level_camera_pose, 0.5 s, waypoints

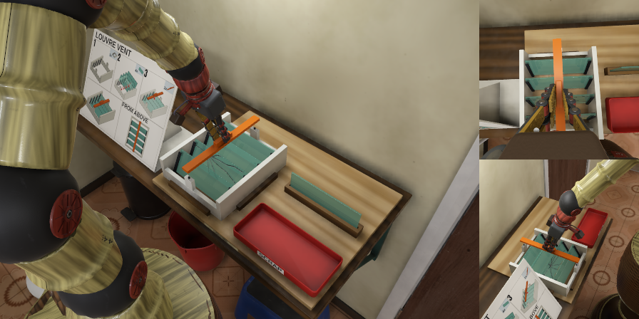R -68 689 762, 21 95 23, 73 0 -68, 13. Camera 851, -2 72 70, 100 3 0
R483672441521595523573500432013

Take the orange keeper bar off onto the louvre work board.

R491667441515595527588500452000
